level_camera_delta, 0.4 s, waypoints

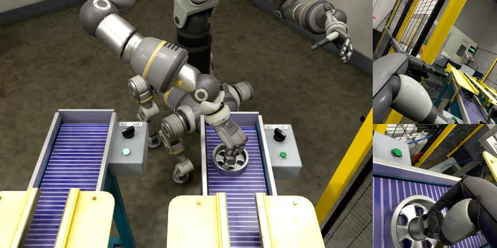R 123 722 554, 0 100 0, 76 1 -65, 3, tips 3 27 103, 15 46 105, 6 38 53, -8 35 47, -18 35 43. L 421 607 841, -75 19 -63, -58 28 77, 81, tips 13 10 103, 18 -89 104, 3 -89 105, -11 -90 102, -24 -88 86. Camera 770, 0 74 67, 100 0 0

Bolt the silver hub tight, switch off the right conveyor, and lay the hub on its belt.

R500500500500574500497t522534483i505472483m500500500r500501500l500500500 L500500500
